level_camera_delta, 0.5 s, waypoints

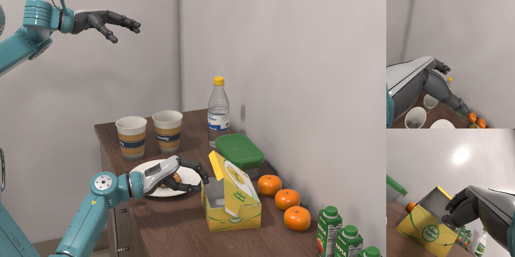R 8 703 1188, 86 50 11, 50 -86 7, 14, tips 15 32 125, 21 61 125, 4 61 125. L -180 406 1448, 86 36 -36, -39 3 -92, 96, tips 15 12 123, 21 -106 124, 4 -106 125. Camera 799, 0 43 90, 100 1 0

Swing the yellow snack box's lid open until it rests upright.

R529502504500500500505t500497500i500503500m500503500 L500500500
